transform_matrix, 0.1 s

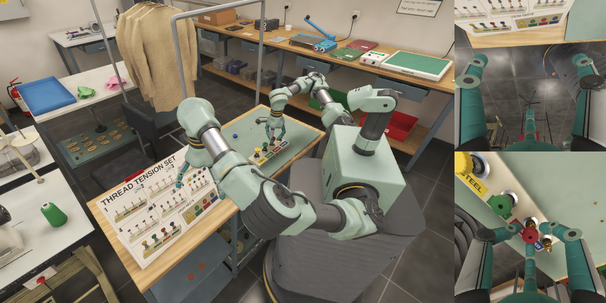R 323 -341 894, 0 0 -100, -19 -98 0, 36, tips 0 -26 147, 22 13 147, -22 13 147. L 503 214 1125, 0 0 -100, -9 -100 0, 142, tips 0 82 147, 71 -41 147, -71 -41 147. Base. Camera 306 666 1664, 20 -73 -66, -97 -24 -3
right matrix: 0.982 -0.189 -0.003 0.323 -0.189 -0.982 0.001 -0.341 -0.003 0.000 -1.000 0.894; gripper: 0.036; thumb: 0.000 -0.026 0.147; index: 0.022 0.013 0.147; middle: -0.022 0.013 0.147
left matrix: 0.996 -0.092 -0.002 0.503 -0.092 -0.996 0.000 0.214 -0.002 0.000 -1.000 1.125; gripper: 0.142; thumb: 0.000 0.082 0.147; index: 0.071 -0.041 0.147; middle: -0.071 -0.041 0.147
base: 0.000 0.000 0.000

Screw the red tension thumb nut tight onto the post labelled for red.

right matrix: 0.902 0.432 0.002 0.323 0.432 -0.902 0.007 -0.341 0.005 -0.005 -1.000 0.893; gripper: 0.035
left matrix: 0.996 -0.092 -0.001 0.503 -0.092 -0.996 0.000 0.214 -0.001 0.000 -1.000 1.125
